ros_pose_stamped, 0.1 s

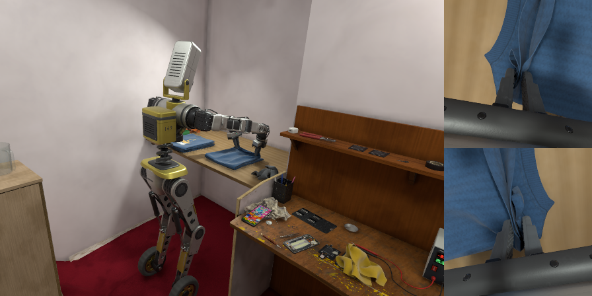R 642 -143 870, 12 24 -96, 99 1 12, 15. L 645 44 875, 18 -26 -95, -98 0 -18, 13. Base. Camera -813 -1168 1492, 69 65 -32, 70 -71 6
right_pose: {position: {x: 0.6418, y: -0.1434, z: 0.8704}, orientation: {x: -0.693, y: -0.708, z: -0.129, w: 0.042}}
right_gripper: {position: 0.0153}
left_pose: {position: {x: 0.6449, y: 0.0441, z: 0.8745}, orientation: {x: 0.690, y: -0.706, z: 0.156, w: 0.027}}
left_gripper: {position: 0.0132}
base: {forward: 0.0000, left: 0.0000, turn_left: 0.000}

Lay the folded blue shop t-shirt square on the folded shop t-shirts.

right_pose: {position: {x: 0.6431, y: -0.1434, z: 0.8712}, orientation: {x: -0.688, y: -0.709, z: -0.156, w: 0.015}}
right_gripper: {position: 0.0223}
left_pose: {position: {x: 0.6464, y: 0.0462, z: 0.8714}, orientation: {x: 0.688, y: -0.704, z: 0.175, w: 0.002}}
left_gripper: {position: 0.0222}
